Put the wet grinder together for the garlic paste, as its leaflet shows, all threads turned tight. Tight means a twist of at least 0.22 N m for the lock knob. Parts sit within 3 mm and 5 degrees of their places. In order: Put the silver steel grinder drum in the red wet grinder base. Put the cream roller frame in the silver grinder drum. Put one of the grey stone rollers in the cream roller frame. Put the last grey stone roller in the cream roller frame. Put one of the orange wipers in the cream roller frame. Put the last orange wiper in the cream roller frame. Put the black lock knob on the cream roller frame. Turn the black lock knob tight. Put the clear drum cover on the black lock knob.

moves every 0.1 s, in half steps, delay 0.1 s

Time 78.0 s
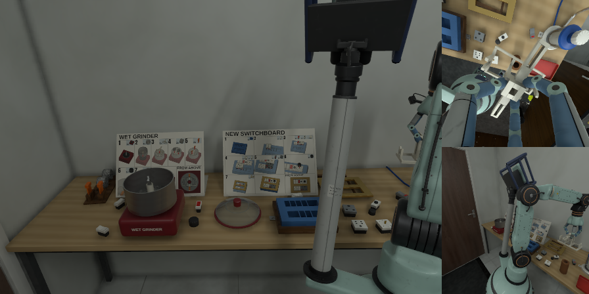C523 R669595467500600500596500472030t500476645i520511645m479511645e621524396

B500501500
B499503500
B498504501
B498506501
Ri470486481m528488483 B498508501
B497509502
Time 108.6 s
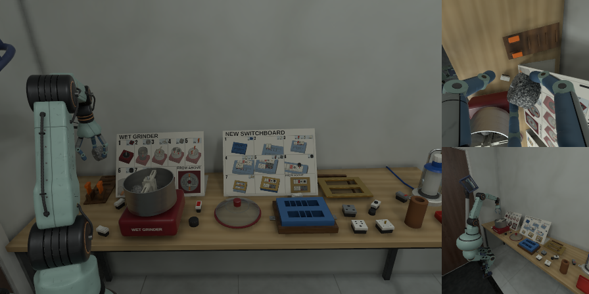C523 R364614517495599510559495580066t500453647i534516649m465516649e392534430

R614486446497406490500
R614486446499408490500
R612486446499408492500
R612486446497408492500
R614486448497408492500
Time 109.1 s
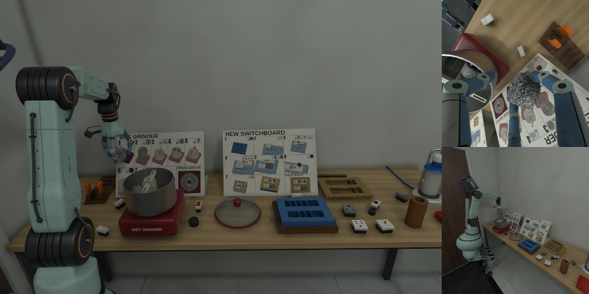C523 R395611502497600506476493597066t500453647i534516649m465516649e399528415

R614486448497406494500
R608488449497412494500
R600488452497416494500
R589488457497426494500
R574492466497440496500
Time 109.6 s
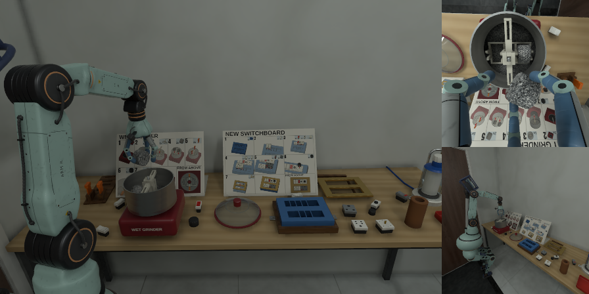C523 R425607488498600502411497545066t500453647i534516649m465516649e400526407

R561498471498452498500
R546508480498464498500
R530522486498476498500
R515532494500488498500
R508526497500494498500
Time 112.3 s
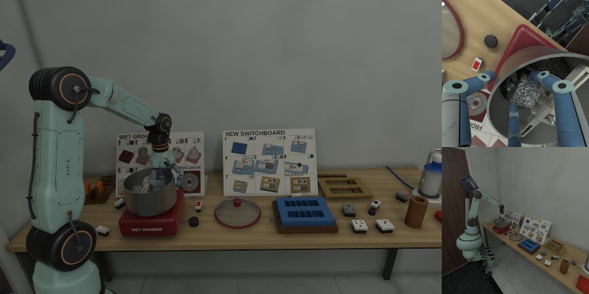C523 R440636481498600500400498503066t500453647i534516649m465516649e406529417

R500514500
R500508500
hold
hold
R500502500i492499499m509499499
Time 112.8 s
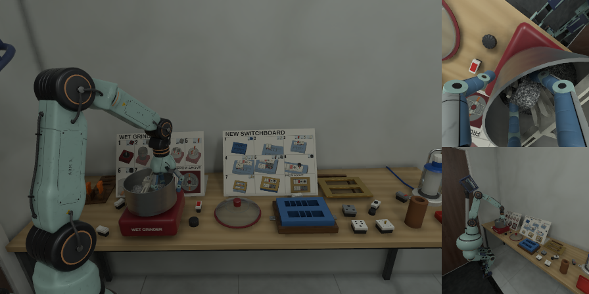C523 R441640481498600500400498503066t500453647i534516649m465516649e407529419

R500500500i497500500m503499500
Rt500499500i501501500m499501500
R500498500t500496500i503502500m497502500
R500494500t500494500i504503499m496503499
R500488500t500496500i509508498m490508498
R500472500t500501500i506506498m494506498
R500452500t500505500i503504498m498504498
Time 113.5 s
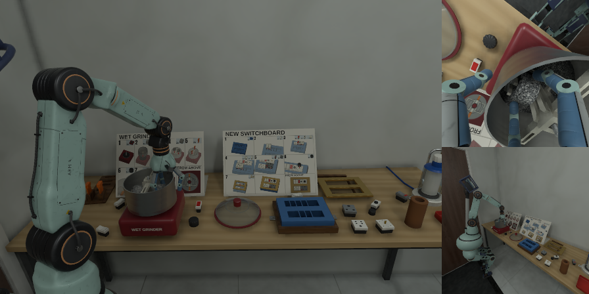C523 R441638481497600500400498503080t500448647i541521648m459521648e406529418

R500430500t500505500i499501499m502501499
R500416502m502500499
R500424500
R500444500i499500500m501500500
R500466502
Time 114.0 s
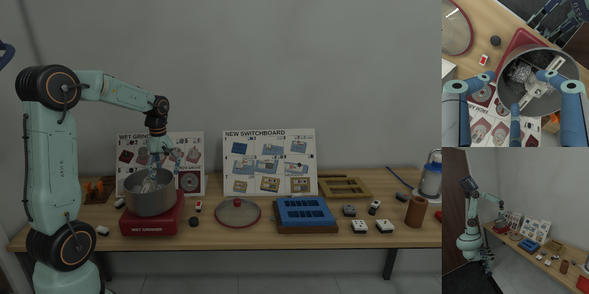C523 R440619481498600500400498503078t500453647i541524647m459523647e402527411

R500484500
R500494500
hold
hold
R496500503t500506500i495497500m505497500
R491500505t500512500i490494500m510494500
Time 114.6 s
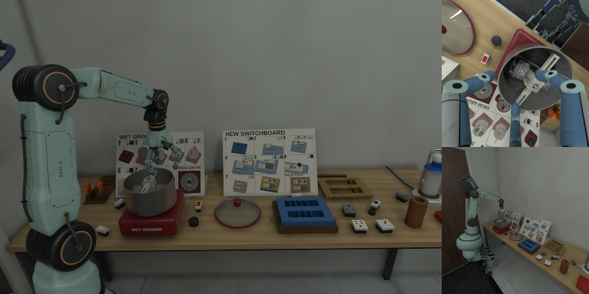C523 R440615481498600500400498503078t500453647i541524647m460523647e402526409

R473502512500504500500t500512500i490494500m511494500
R454504520500506500500t500512500i489494500m511494500
R434504531500508498500t500511500i489494500m510494500
R415504542500512500500t500507498i492495497m508495497
R400504548500512500500t500504500i496498500m504498500
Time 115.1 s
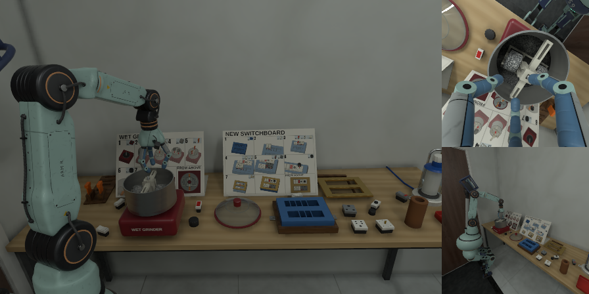C523 R430616486498600500400498508046t500470647i528516647m473516647e401526410

R396506549500512500500t500506498i492495497m508495497
R392506549500514500500t500514495i484491493m517490493
R394506549500514502500t500502499i497498499m503498499
R394506551502514502500t500495502i505503503m495503503
R394506551500514502500
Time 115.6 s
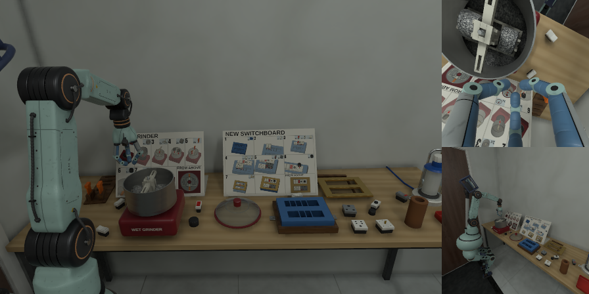C523 R401617499499600499402500520016t500482643i513508642m487507642e400528417

R392506551500514500500t500496502
R392508551502514500500
R390508551502514502500m499501500
R394508551500514502500
R396514551500514502500
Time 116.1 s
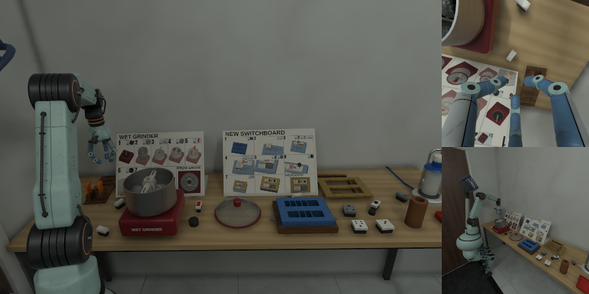C523 R371619513500600500406500533035t500474646i522513647m478513647e392535432

R398526548500512502500
R405546545502512500500
R421568539502510500500
R441586528500508502500
R464594517
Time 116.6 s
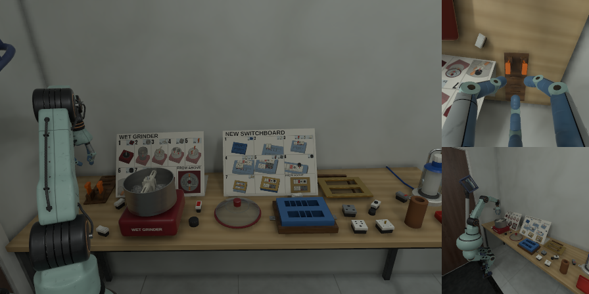C523 R345629525501600499410501544035t500474646i522513647m478513647e379548448

R485578508502502502500
R496558503
R500536500
R500516500
hold
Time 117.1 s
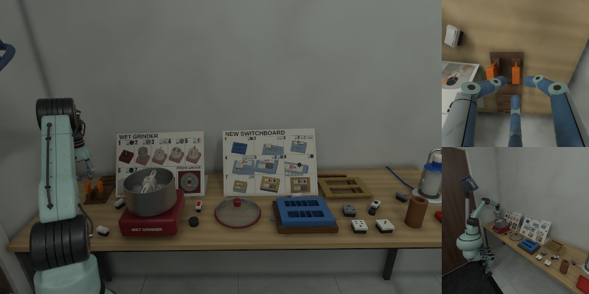C523 R340647528500600500411500546035t500474646i522513647m478513647e375555455

hold
hold
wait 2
R500506500
R500514500
R500526500
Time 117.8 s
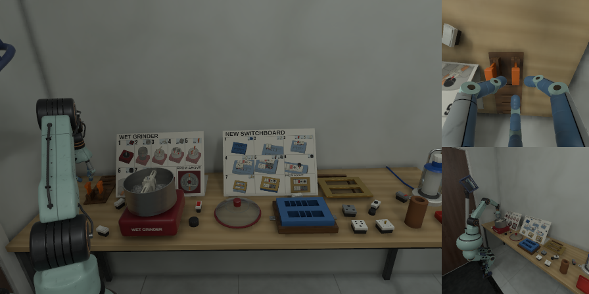C523 R340649528500600500411500546035t500474646i522513647m478513647e375555455

R500534502
R500528502
R500516500
R500508500
hold
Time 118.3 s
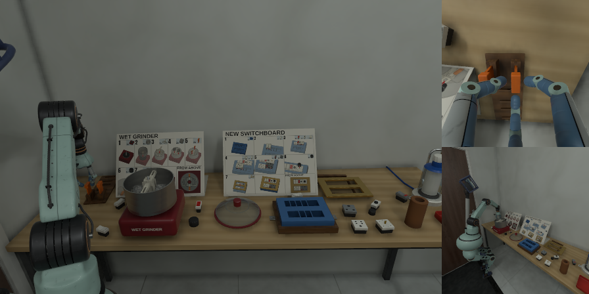C523 R340655528500600500411500546035t500474646i522513647m478513647e374557457

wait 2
Rt500510500i492495500
hold
Ri492495500
hold
Rt500502500i496498499
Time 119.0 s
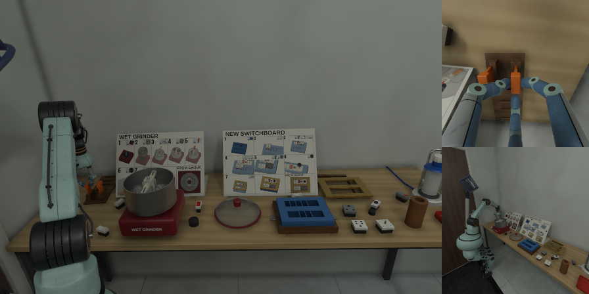C523 R340655528500600500411500546024t500483647i516509647m478513647e374558457

Rt500504500i495497499
Rt500505500i494496498
Rt500505499i494495497
Rt500505498i493494496
Rt500505497i493493495
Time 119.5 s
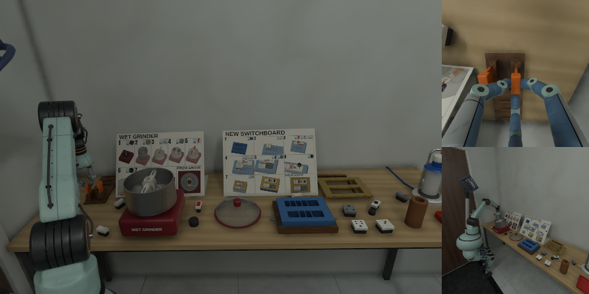C523 R340655528500600500411500546022t500485648i514509648m478513647e374558457

hold
hold
R500494500
R500486500
R498468500
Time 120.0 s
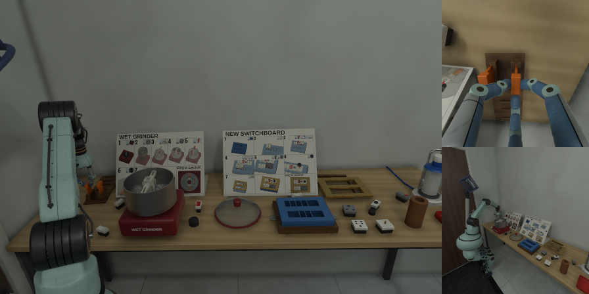C523 R340655528500600500411500546022t500485647i513509647m478513647e374557457

R500448500
R502422500
R505400495
R520390485
R537394475
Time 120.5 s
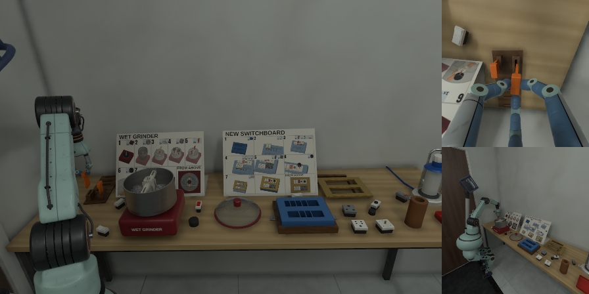C523 R340637527500600500411500546022t500485647i513509646m478513647e376552452

R557406462
R574426449
R587446440
R596460432498498498500
R597470430
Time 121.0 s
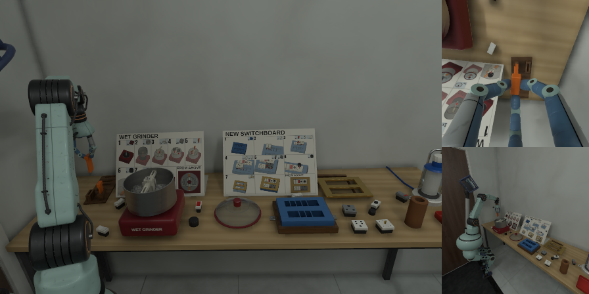C523 R357614516499600501411499546022t500485647i512509646m478513647e388537435

R596474432
R597474430
R596474432
R598474432498498498500
R598474432
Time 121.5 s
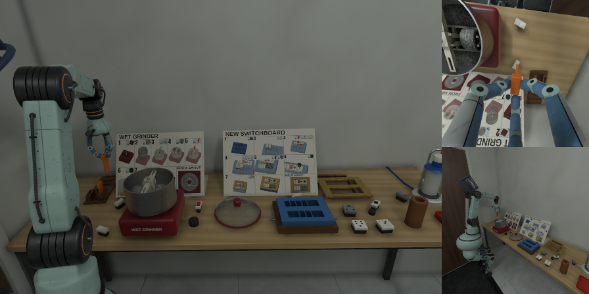C523 R384607497500600500411499545022t500485647i512509646m478513647e398527413

R599474430
R599474430500498498500
R596476432
R594478435
R577492447
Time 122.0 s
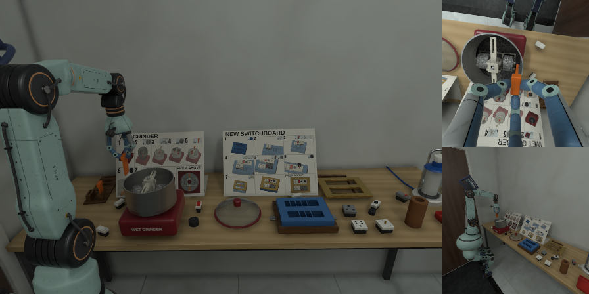C523 R411599478499600501410499544022t500485647i512509646m478513647e397524393

R561508457498500498500
R539528472
R520540487
R509532495
R502516500
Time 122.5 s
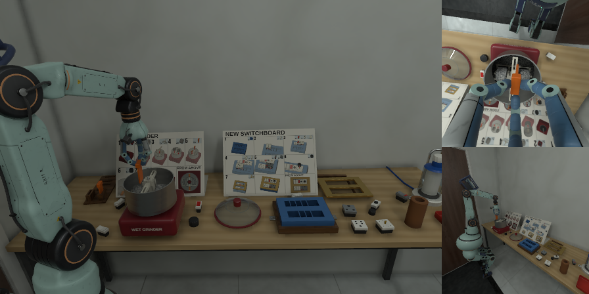C523 R425603468500600500410500543022t500485647i512509646m478513647e393524390

R500506500
hold
hold
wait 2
R500504500
R500508500500500498500
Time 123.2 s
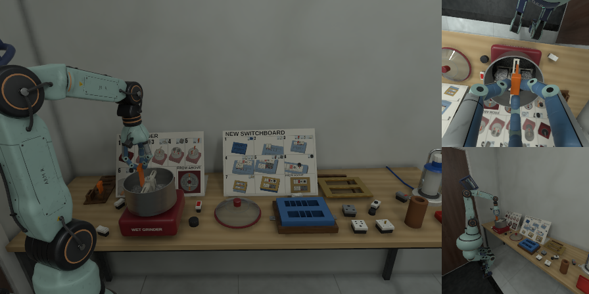C523 R425606468500600500410500543022t500485647i512509646m478513647e393524390

R498514498499500494500
R497518496501500494500
R499518496501500496500
R500516498500500498500
R500518500
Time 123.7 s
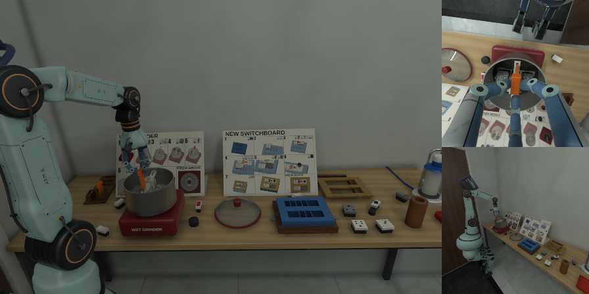C523 R425610467504600500410504544022t500485647i512509646m478513647e393523389

R500522500
R500530500
R502536500
R502538500500498500500
R500538498
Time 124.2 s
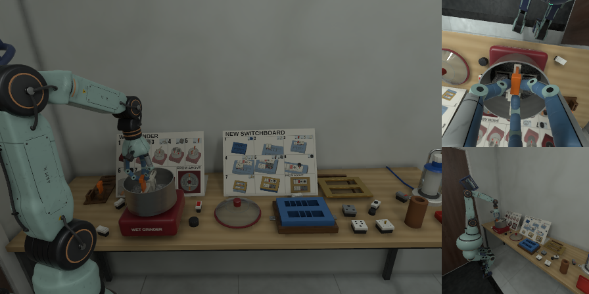C523 R425618467504600500410504543022t500485647i512509646m478513647e394524392

R500536498
R500530500
R500520500
R500512500
hold
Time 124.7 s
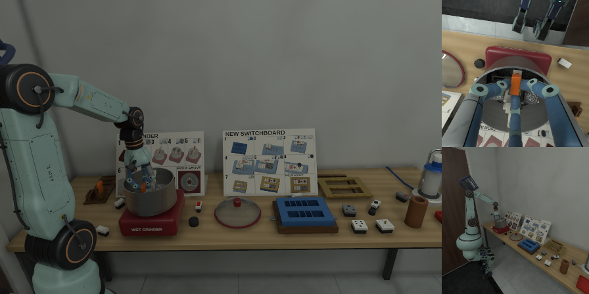C523 R425626467504600500410504543022t500485647i512509646m478513647e395524395

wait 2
Rt500500499i501499500
Rt500501500i499500500
R500498500t500498500i502501500m498501500
Rt500496500i503502500m496502500
R500494500t500489500i509504500m494503500
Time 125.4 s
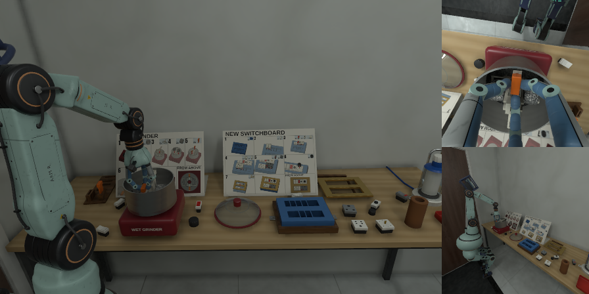C523 R425626467504600500410504543023t500484647i513511647m477513647e396524395

R500488500i509503500m498501500
R500470500t500494500i507501500m502499500
R500454502i503500500m504498500
R493452507500496500500
R482460515500492500500m502499500
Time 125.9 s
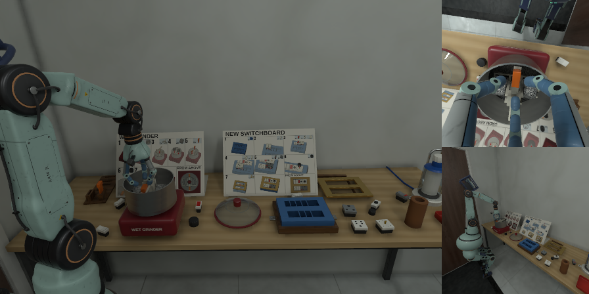C523 R425619467504600500410504543038t500473647i522513647m475514647e395524393

R462478531498484500500
R444498546498478500500
R428512560498470502500
R415518568499466504500
R407520575499464504500
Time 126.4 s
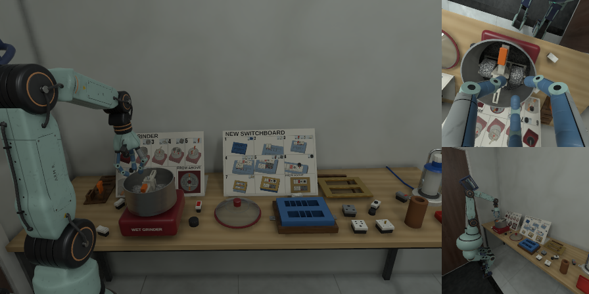C523 R413615477505600499404505526036t500474647i522513647m477513647e398524397

R409520575501464504500
R407520575501462504500
R407520573501462504500
R407520573501462504500
R407522575501462504500
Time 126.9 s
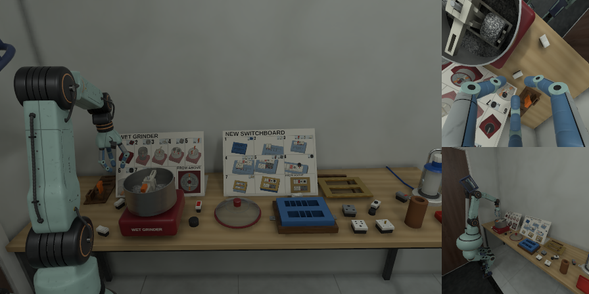C523 R388620497503600499400503491036t500474647i522513647m477513647e398528417

R408522577501462504500
R407524575501464504500
R415538568503466504500
R426554561503470504500
R444574546503478504500
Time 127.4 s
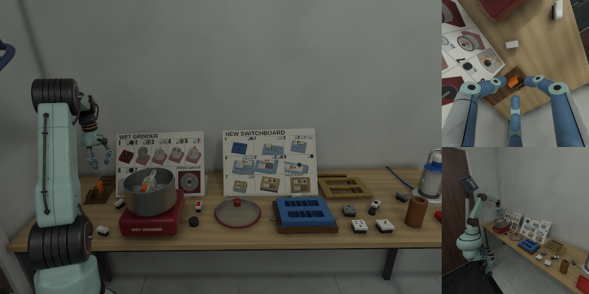C523 R363627517501600499409501458036t500474647i522513647m477513647e388539439

R464586531502484502500
R482578515
R493560505
R498534502500500502500
R500518500
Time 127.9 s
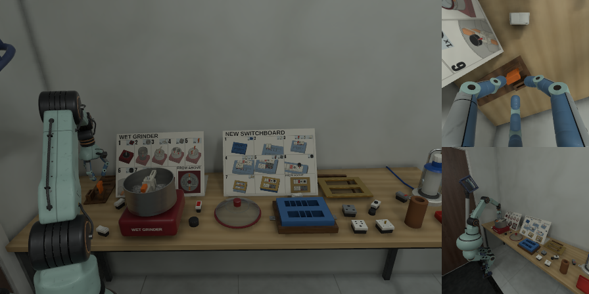C523 R353646525501600500415500447036t500474647i522513647m477513647e382549451

hold
R500502500
hold
hold
hold
R500504500
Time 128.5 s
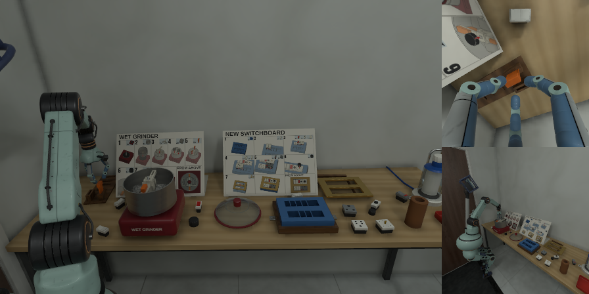C523 R353648525500600500415500447036t500474647i522513647m477513647e382550452

R502512500
R502524498500498500500
R500534498
R500528500
R500516500
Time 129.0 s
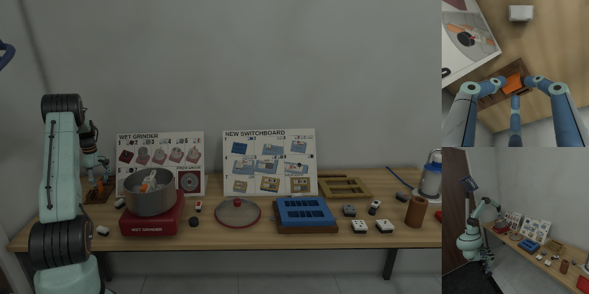C523 R353654525500600499416500446036t500474647i522513647m477513647e381552453

R500506500
hold
hold
Rt500511500m508495501
hold
Rm508495500
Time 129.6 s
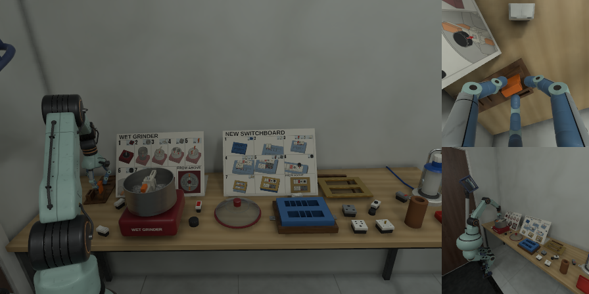C523 R353655525500600500416500446031t500479647i522513647m480512648e381552454

Rm505497499
Rt500502499m504498498
Rm505497497
Rt500504498m506496496
Rt500504498m507495496
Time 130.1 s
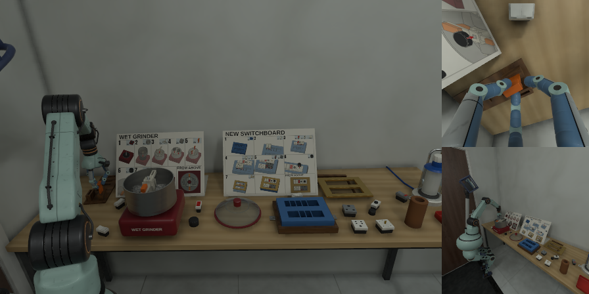C523 R353655525500600500416500446023t500484647i522513647m486509647e381552454

Rt500505498m507494496
Rm506492497
hold
hold
R500496500
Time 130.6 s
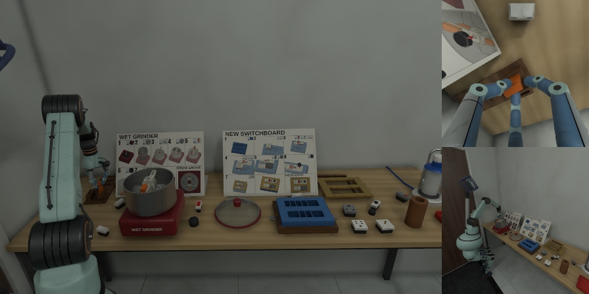C523 R353655525500600500416500446022t500484647i522513647m487508647e381552454

R500488500
R500468500
R500448500
R504420499
R510398499
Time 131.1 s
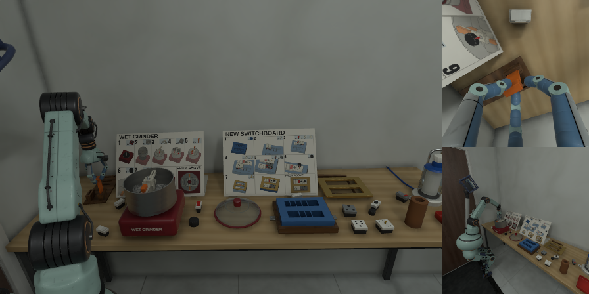C523 R353646525500600500416500446022t500484647i522513647m487508647e382550451

R527392488500502500500
R548398479
R573414470500504500500
R590434463498506500500
R599448460498508498500
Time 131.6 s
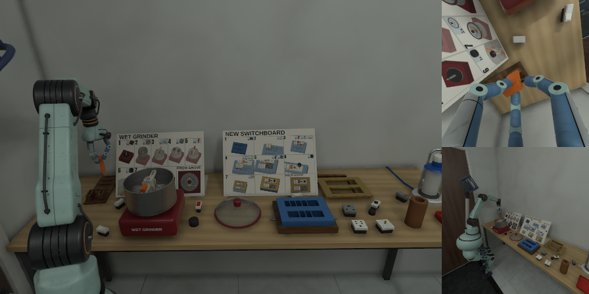C523 R367619519499600501414500448022t500484647i522513647m487508647e389539439

R605456459500508498500
R609458455500508498500
R609458455498508500500
R609458457498506500500
R607460457498506498500
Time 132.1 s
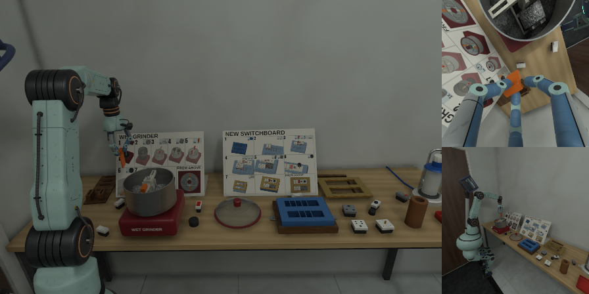C523 R396607507499600500411499455022t500484647i522513647m487508647e398531423

R605460457500508498500
R601464458500508498500
R582482466498506498500
R565502475
R542524484
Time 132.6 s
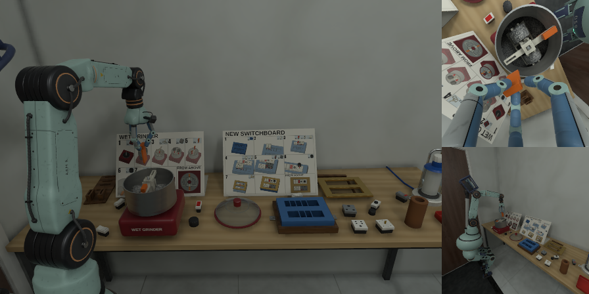C523 R421599497499600500408499460022t500484647i522513647m487508647e401527413

R521536491500502498500
R507532495
R502516500
R500506500
R500502500
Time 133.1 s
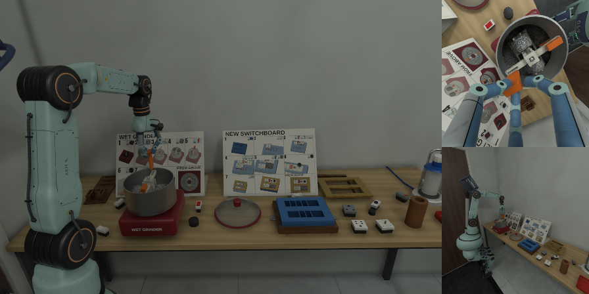C523 R426606495500600500408500461022t500484647i522513647m487508647e402527413

hold
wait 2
R500504502
R500508502498498500500
R500512502498496500500
R502516502498494500500
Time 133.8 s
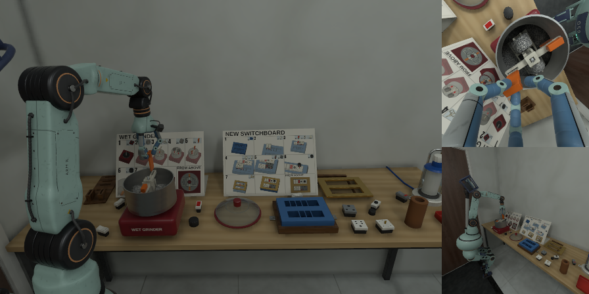C523 R426607495500600499408499460022t500484647i522513647m487508647e402528414

R502518502
R500518502
R500520500
R500522498500498500500
R500528500
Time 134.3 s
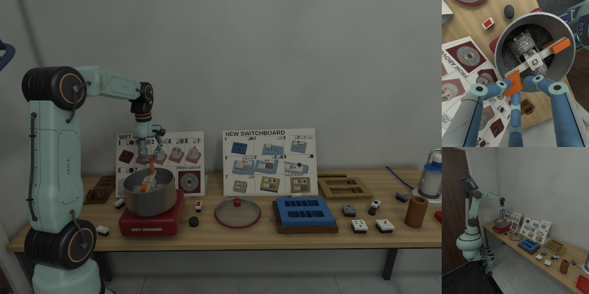C523 R426612495500600498409499458022t500484647i522513647m487508647e402528416

R498536500
R498540500
R500538498500498500500
R500534498
R500528500
